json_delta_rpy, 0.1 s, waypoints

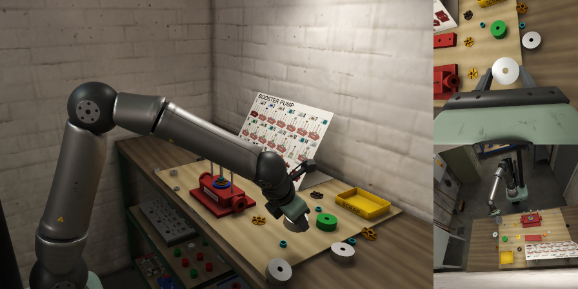R 575 -157 119, 57 16 -80, 1 -98 -19, 57. Base. Camera 27 -688 597, 48 80 -35, 85 -52 -1

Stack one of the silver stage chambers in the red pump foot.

{"arm": {"position": {"x": -2.0, "y": 41.2, "z": 32.0}, "rotation": {"roll": 2.0, "pitch": 0.2, "yaw": 0.2}, "grip": 0.47}, "base": {"forward": -0.4, "left": 0.0, "turn_left": 0.0}}
